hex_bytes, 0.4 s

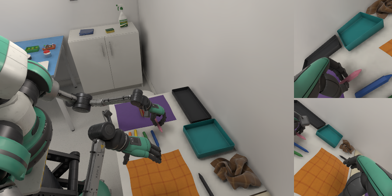R -54 598 397, 0 100 0, 97 0 24, 96, tips 15 -12 123, 21 106 124, 4 106 125, -13 107 122, -28 104 102. L 19 747 706, -4 100 -1, -95 -4 -30, 10, tips 16 -36 124, 23 -61 125, 6 -61 125, -10 -43 56, -22 -42 51. Base. Camera 802, -3 63 78, 100 5 0

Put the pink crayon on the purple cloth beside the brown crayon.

8008008008008008000008008008008008008008008008008008008008008008004C19527B29C8807848FFF7FE82680D8008008008037EB803800800800800800800800800800
